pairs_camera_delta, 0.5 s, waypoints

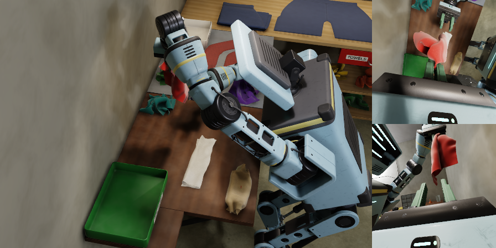R 16 -130 1806, -18 13 -98, -97 -18 15, 36. L -44 -190 1588, 3 55 83, 98 15 -13, 4. Base. Camera 1387, 3 -75 -67

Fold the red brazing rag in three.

R: position x=-12 y=+27 z=-54 | L: position x=+0 y=+0 z=+0 rotation rx=+0.0 ry=+0.1 rz=+0.1 grip=-3 | base forward=+0 left=+0 turn_left=+0.0
